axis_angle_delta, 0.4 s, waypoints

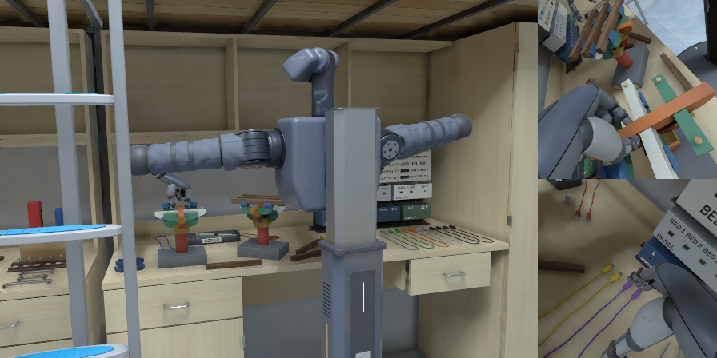R 383 -326 156, -18 20 -96, 96 26 -12, 96, tips 15 -12 123, 21 106 124, 4 106 125, -13 107 122, -28 104 102. L 442 383 195, -6 2 -100, 11 99 1, 5, tips 15 -33 124, 15 -62 125, 7 -45 63, -10 -43 56, -22 -42 51. Base. Camera -1149 638 478, 93 -35 -11, -36 -93 -2

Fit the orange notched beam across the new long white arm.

right thumb: 0.0 0.0 0.0
left position: 0.0 0.0 0.0; gripper: 0.6; thumb: 0.0 0.2 0.0; index: 0.0 -0.2 0.0; middle: 0.0 0.0 0.0; ring: 0.0 0.1 0.0; little: 0.1 0.1 0.0
base: 0.0 0.0 0.0
